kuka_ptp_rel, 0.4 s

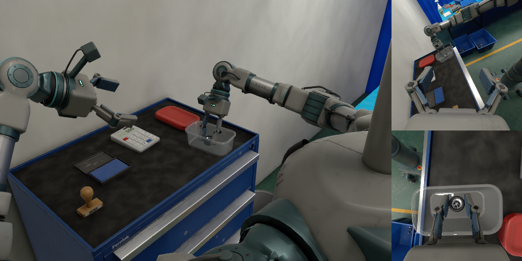R joints 68 38 -54 62 -87 97 -83, 583 -267 999, -11 46 -88, 97 23 0, 34. L joints 73 41 -38 99 121 -80 124, 463 90 1293, -7 -89 -46, -91 24 -33, 96. Torso joints 424. Base. Camera -125 427 1621, 64 -58 -51, -68 -74 -1

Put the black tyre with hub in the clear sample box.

R: PTP_REL {A1 -0.92, A2 -0.28, A3 -0.34, A4 -0.78, A5 -0.45, A6 -1.15, A7 -0.76}
R: GRIP(48.9)
